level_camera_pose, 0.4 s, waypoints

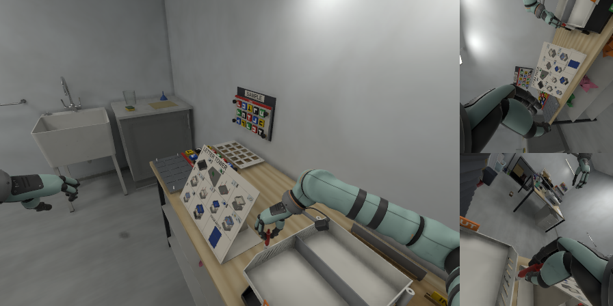R 112 474 402, -2 100 5, -100 -2 1, 7, tips 10 27 105, 17 47 105, 3 47 106. L -356 299 336, -28 84 47, -74 12 -67, 28, tips 12 -19 105, 18 -60 106, 3 -60 105. Base. Head -26 26. Camera 697, 1 47 88, 100 -1 0
R528619350498600505400498501007t500500500i500500500m500500500 L411575334472584547426512433028t500500500i500500500m500500500 B500500500 E500500

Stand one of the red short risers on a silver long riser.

R528621351498600502400498500000t502506499i500495498 L411575334472584547426512433029t500499500i500499500
